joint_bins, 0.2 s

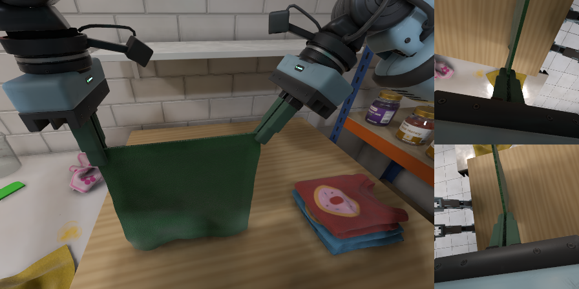R joints 130 45 -67 101 -60 87 -28, 477 -127 1097, -3 56 -83, 100 5 0, 2. L joints 153 30 -91 97 118 -101 -18, 465 123 1092, 1 1 -100, -100 -4 -1, 3. Torso joints 341. Base. Head -9 34. Camera 223 -13 1260, 82 -12 -56, -15 -99 0

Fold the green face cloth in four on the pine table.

124 125 126 121 124 127 121 0 122 127 126 124 121 130 123 11 128 128 128 128 128 128
